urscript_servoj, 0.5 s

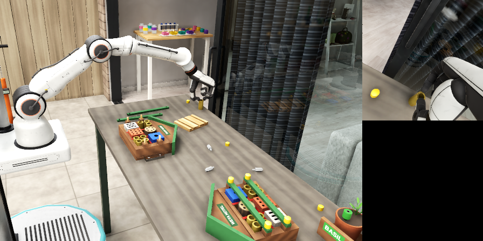R joints -1 50 55 -18 44 -1, 900 20 49, 1 0 -100, 99 -10 1, 6, tips 25 46 155, 25 85 157, 9 61 96, -14 57 86, -30 57 77. Torso joints 453. Base. Camera 46 -1358 720, 42 79 -44, 89 -45 4
servoj([-0.0173, 0.8717, 0.9659, -0.3172, 0.7642, -0.0109])
rq_move(244)
set_thumb([0.025, 0.046, 0.155])
set_index([0.025, 0.085, 0.157])
set_middle([0.009, 0.061, 0.096])
set_ring([-0.014, 0.057, 0.086])
set_little([-0.030, 0.057, 0.077])
set_torso([0.453])
set_base([0.000, 0.000, 0.0000])

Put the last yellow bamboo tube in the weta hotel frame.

servoj([0.0029, 0.6984, 1.1975, -0.3319, 0.7067, 0.0622])
rq_move(255)
set_thumb([0.025, 0.052, 0.152])
set_index([0.026, 0.078, 0.154])
set_middle([0.009, 0.062, 0.090])
set_ring([-0.014, 0.059, 0.081])
set_little([-0.030, 0.059, 0.073])
